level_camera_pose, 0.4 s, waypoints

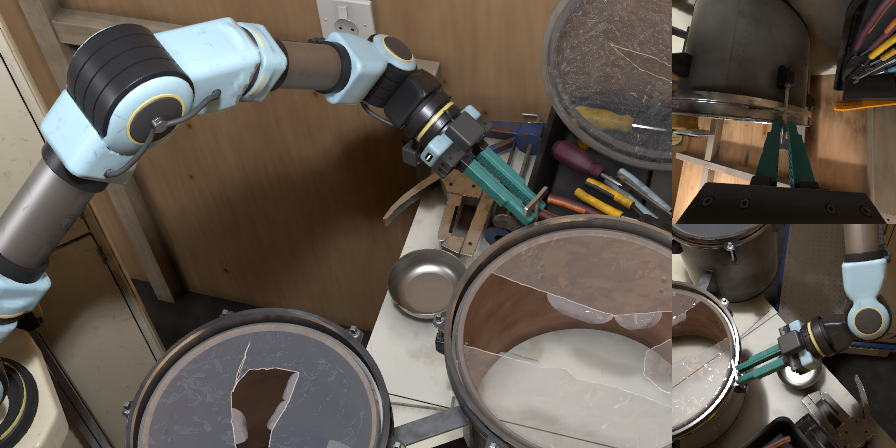R 88 1062 821, 67 43 -60, 67 1 75, 10. Camera 1294, -11 79 61, 99 13 0
R522765455567543440567501575010

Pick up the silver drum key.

R522766455566543439568501574020
